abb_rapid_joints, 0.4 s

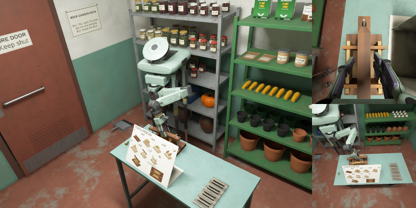R joints -88 108 79 110 90 100 -104, 623 309 951, 5 36 -93, 99 -13 0, 51. Torso joints 606. Base. Camera 1846 1038 2105, -71 -46 -53, -49 87 -10
MoveAbsJ [-88.0,107.7,78.5,110.0,90.1,100.1,-104.3], vmax, fine, tool0;
g_MoveTo 51.4;
Set_torso [606.4];
Set_base [0.0,0.0,0.0];

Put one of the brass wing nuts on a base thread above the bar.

MoveAbsJ [-87.7,109.7,76.0,108.2,87.7,101.8,-102.8], vmax, fine, tool0;
Set_base [0.0,0.1,0.0];
